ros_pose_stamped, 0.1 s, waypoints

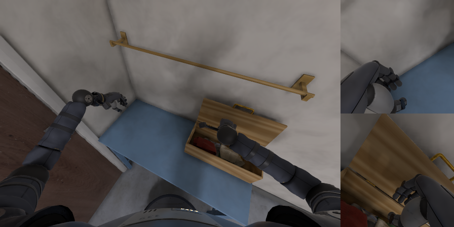R 479 -274 220, 10 -12 -99, 88 -45 14, 28, tips 15 26 124, 21 68 125, 4 68 125, -13 69 122, -28 71 109. L 604 273 278, 8 -14 -99, -88 45 -14, 24, tips 15 -27 124, 21 -66 125, 4 -66 126, -13 -66 122, -28 -69 109. Base. Head 0 52. Camera 125 0 836, 61 0 -79, 0 -100 0
right_pose: {position: {x: 0.4790, y: -0.2738, z: 0.2203}, orientation: {x: 0.851, y: 0.518, z: 0.010, w: 0.079}}
right_gripper: {position: 0.0276}
right_thumb: {thumb_x: 0.0147, thumb_y: 0.0255, thumb_z: 0.1240}
right_index: {index_x: 0.0209, index_y: 0.0682, index_z: 0.1254}
right_middle: {middle_x: 0.0041, middle_y: 0.0681, middle_z: 0.1254}
right_ring: {ring_x: -0.0127, ring_y: 0.0687, ring_z: 0.1219}
right_little: {little_x: -0.0278, little_y: 0.0710, little_z: 0.1094}
left_pose: {position: {x: 0.6039, y: 0.2731, z: 0.2780}, orientation: {x: -0.517, y: 0.852, z: -0.081, w: 0.001}}
left_gripper: {position: 0.0241}
left_thumb: {thumb_x: 0.0153, thumb_y: -0.0273, thumb_z: 0.1242}
left_index: {index_x: 0.0209, index_y: -0.0664, index_z: 0.1253}
left_middle: {middle_x: 0.0039, middle_y: -0.0664, middle_z: 0.1255}
left_ring: {ring_x: -0.0127, ring_y: -0.0664, ring_z: 0.1219}
left_little: {little_x: -0.0278, little_y: -0.0686, little_z: 0.1094}
base: {forward: 0.0000, left: 0.0000, turn_left: 0.000}
head: {pan: 0.000, tilt: 0.909}

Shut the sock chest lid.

right_pose: {position: {x: 0.4786, y: -0.2779, z: 0.2332}, orientation: {x: 0.852, y: 0.519, z: 0.007, w: 0.070}}
right_gripper: {position: 0.0269}
right_thumb: {thumb_x: 0.0146, thumb_y: 0.0258, thumb_z: 0.1240}
right_index: {index_x: 0.0209, index_y: 0.0687, index_z: 0.1254}
right_middle: {middle_x: 0.0041, middle_y: 0.0682, middle_z: 0.1253}
right_ring: {ring_x: -0.0127, ring_y: 0.0687, ring_z: 0.1218}
right_little: {little_x: -0.0278, little_y: 0.0712, little_z: 0.1094}
left_pose: {position: {x: 0.6036, y: 0.2732, z: 0.2774}, orientation: {x: -0.517, y: 0.852, z: -0.081, w: 0.001}}
left_gripper: {position: 0.0245}
left_thumb: {thumb_x: 0.0152, thumb_y: -0.0264, thumb_z: 0.1250}
left_index: {index_x: 0.0208, index_y: -0.0666, index_z: 0.1255}
left_middle: {middle_x: 0.0039, middle_y: -0.0665, middle_z: 0.1255}
left_ring: {ring_x: -0.0126, ring_y: -0.0664, ring_z: 0.1219}
left_little: {little_x: -0.0279, little_y: -0.0685, little_z: 0.1096}
base: {forward: 0.0000, left: 0.0000, turn_left: 0.001}
